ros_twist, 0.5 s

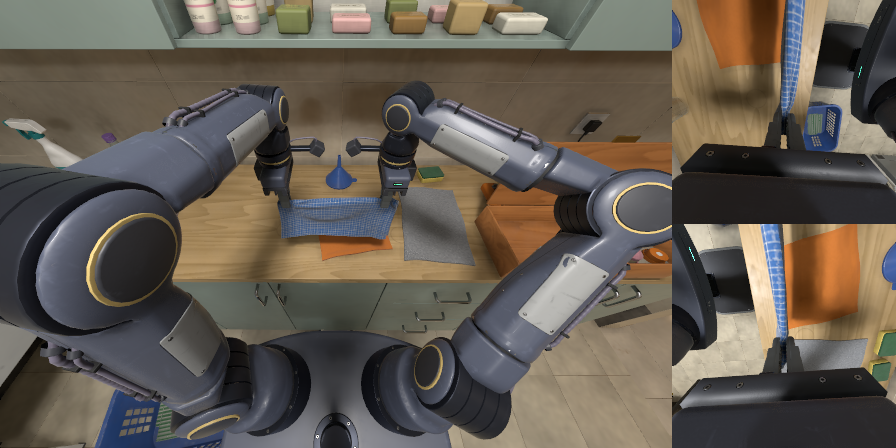R 427 -118 247, 0 0 -100, 100 0 0, 7. L 426 125 247, 0 0 -100, -100 0 0, 7. Base. Head 0 53. Camera 47 2 651, 61 0 -80, 0 -100 0

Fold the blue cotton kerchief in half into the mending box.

right_twist: {linear: {x: -0.001, y: -0.002, z: 0.000}, angular: {x: 0.00, y: 0.00, z: 0.00}}
right_gripper: {position: 0.004}
left_twist: {linear: {x: -0.001, y: -0.002, z: 0.000}, angular: {x: 0.00, y: 0.00, z: 0.00}}
left_gripper: {position: 0.004}
cmd_vel: {linear: {x: -0.002, y: -0.215}, angular: {z: 0.004}}
head: {pan: 0.00, tilt: 0.00}
